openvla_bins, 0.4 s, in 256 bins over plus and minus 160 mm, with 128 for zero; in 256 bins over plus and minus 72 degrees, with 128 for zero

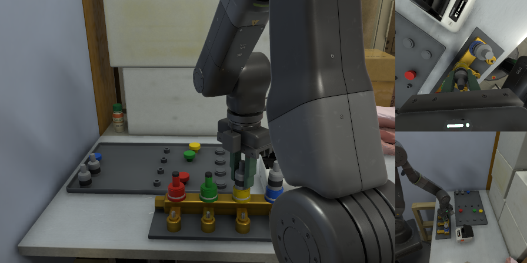R 94 97 745, 2 92 40, 62 31 -72, 28. Base. Camera 1228, -1 -92 -39

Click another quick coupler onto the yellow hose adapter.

128 134 130 128 128 128 42 128 128 128
